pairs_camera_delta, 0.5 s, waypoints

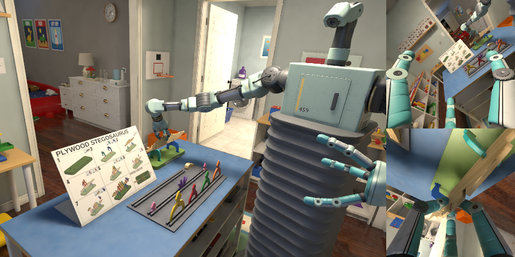R -172 59 1386, 18 75 64, -85 -20 48, 1, tips 0 -12 146, 5 4 145, -6 4 145. L 297 92 532, -76 -20 62, 64 -4 77, 142, tips 0 82 147, 71 -41 147, -71 -41 147. Base. Camera 652, 7 -94 -32

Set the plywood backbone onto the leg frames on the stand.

R: position x=-3 y=+25 z=+8 rotation rx=+0.0 ry=-0.1 rz=-0.1 grip=+21 thumb thumb_x=+0 thumb_y=+23 thumb_z=-14 index index_x=-24 index_y=-16 index_z=-22 middle middle_x=+25 middle_y=-16 middle_z=-21 | L: position x=+0 y=+0 z=+0 rotation rx=+0.0 ry=+0.0 rz=+0.1
